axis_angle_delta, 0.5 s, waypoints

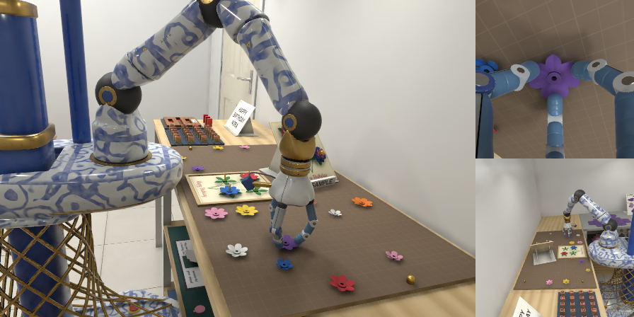R 401 -349 31, 0 0 -100, 77 64 0, 38, tips 0 -26 146, 23 15 146, -23 14 146. Base. Camera 108 -894 402, 29 90 -32, 96 -28 7

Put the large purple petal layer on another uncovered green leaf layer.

position: 0.8 2.9 5.0; rotation: 0.25 0.07 0.97 0.5; gripper: 2.3; thumb: 0.0 0.3 -0.1; index: -0.4 -0.3 -0.1; middle: 0.5 -0.3 -0.1
base: 0.0 0.0 0.0
